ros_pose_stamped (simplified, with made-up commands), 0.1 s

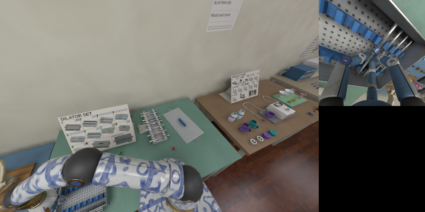R 233 607 32, -1 16 -99, -7 99 16, 4, tips 0 -14 146, 4 6 146, -7 5 145. Base. Camera 17 124 769, 67 -25 -70, -34 -94 0
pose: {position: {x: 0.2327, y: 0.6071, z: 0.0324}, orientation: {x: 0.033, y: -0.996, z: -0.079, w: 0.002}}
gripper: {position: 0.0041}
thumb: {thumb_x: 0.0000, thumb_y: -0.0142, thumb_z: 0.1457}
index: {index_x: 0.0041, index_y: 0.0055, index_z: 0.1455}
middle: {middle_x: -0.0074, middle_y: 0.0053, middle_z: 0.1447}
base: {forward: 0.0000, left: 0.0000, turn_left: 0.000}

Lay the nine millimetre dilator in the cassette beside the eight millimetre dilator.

pose: {position: {x: 0.2332, y: 0.6068, z: 0.0309}, orientation: {x: 0.033, y: -0.996, z: -0.079, w: 0.002}}
gripper: {position: 0.0000}
thumb: {thumb_x: 0.0000, thumb_y: -0.0052, thumb_z: 0.1417}
index: {index_x: -0.0049, index_y: -0.0025, index_z: 0.1385}
middle: {middle_x: 0.0016, middle_y: -0.0007, middle_z: 0.1387}
